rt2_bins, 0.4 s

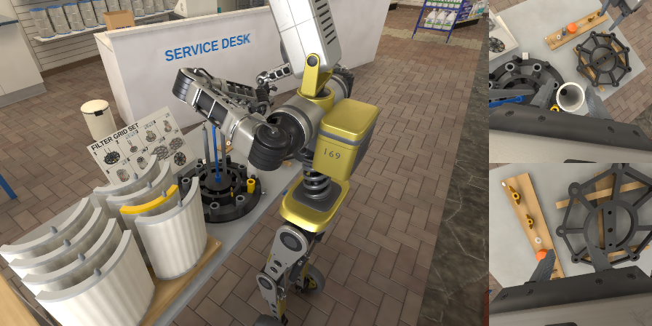R 486 -436 122, 0 0 -100, -100 -1 0, 60. L 346 -146 257, 38 -37 -85, -70 -71 0, 58. Base. Camera -227 696 887, 46 -62 -63, -81 -59 0

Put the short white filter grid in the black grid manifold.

0 128 128 128 128 128 128 116 127 141 169 131 126 124 120 128 128 128
